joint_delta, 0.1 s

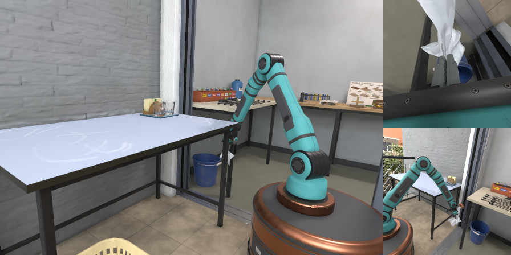R joints 38 32 115 -1 14 0, 661 -476 474, 26 -21 -94, 62 79 0, 2. Base. Camera 30 1199 1015, 49 -85 -20, -86 -51 4

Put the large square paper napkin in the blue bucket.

R501551435511475489498 B500500500
